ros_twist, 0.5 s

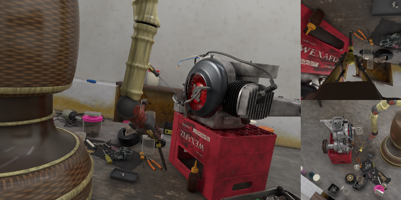R 499 -216 203, 79 15 -59, -35 91 -23, 21. Camera -237 -807 538, 74 65 -18, 67 -74 10

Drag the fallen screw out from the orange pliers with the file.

twist: {linear: {x: -0.007, y: 0.017, z: 0.003}, angular: {x: 0.02, y: 0.04, z: -0.30}}
gripper: {position: 0.000}
